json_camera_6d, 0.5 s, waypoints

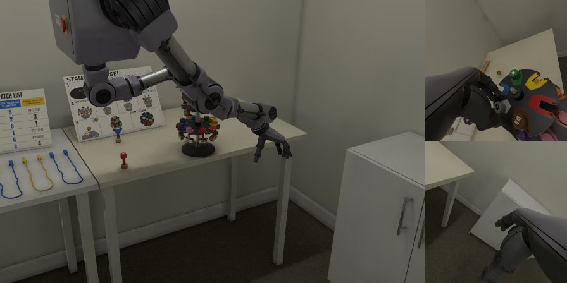R 211 55 1647, -1 91 41, 87 -19 45, 96, tips 15 -12 123, 26 105 124, 5 106 125, -16 106 122, -40 102 103. L -102 -177 1820, -4 90 43, -35 39 -85, 34, tips 15 -22 125, 23 -71 125, 5 -71 126, -11 -40 66, -27 -38 59. Base. Camera 1608, 1 -91 -41
{"right": {"position": [0.211, 0.055, 1.647], "rotation": [-0.489, -0.359, 0.795, 0.872, -0.191, 0.450], "gripper": 0.096, "thumb": [0.015, -0.012, 0.123], "index": [0.026, 0.105, 0.124], "middle": [0.005, 0.106, 0.125], "ring": [-0.016, 0.106, 0.122], "little": [-0.040, 0.102, 0.103]}, "left": {"position": [-0.102, -0.177, 1.820], "rotation": [0.935, 0.189, -0.300, -0.351, 0.387, -0.852], "gripper": 0.034, "thumb": [0.015, -0.022, 0.125], "index": [0.023, -0.071, 0.125], "middle": [0.005, -0.071, 0.126], "ring": [-0.011, -0.040, 0.066], "little": [-0.027, -0.038, 0.059]}, "base": [0.000, 0.000, 0.000]}

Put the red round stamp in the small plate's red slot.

{"right": {"position": [0.211, 0.055, 1.647], "rotation": [-0.489, -0.359, 0.795, 0.872, -0.191, 0.450], "gripper": 0.096, "thumb": [0.015, -0.012, 0.123], "index": [0.026, 0.105, 0.124], "middle": [0.005, 0.106, 0.125], "ring": [-0.016, 0.106, 0.122], "little": [-0.040, 0.102, 0.103]}, "left": {"position": [-0.160, -0.164, 1.770], "rotation": [0.935, 0.182, -0.304, -0.352, 0.388, -0.852], "gripper": 0.034, "thumb": [0.015, -0.021, 0.124], "index": [0.023, -0.072, 0.125], "middle": [0.005, -0.071, 0.126], "ring": [-0.012, -0.040, 0.065], "little": [-0.027, -0.038, 0.059]}, "base": [0.000, 0.000, 0.000]}
